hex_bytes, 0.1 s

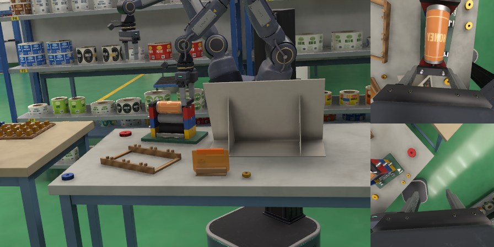R -267 243 2172, 0 100 0, -62 0 78, 70. L -20 398 1847, 0 100 -1, 39 1 92, 75. Base. Camera 565, -2 26 97, 100 8 0

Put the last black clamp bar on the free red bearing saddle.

8008008008008008005C78017FF81C80080080068C800800800
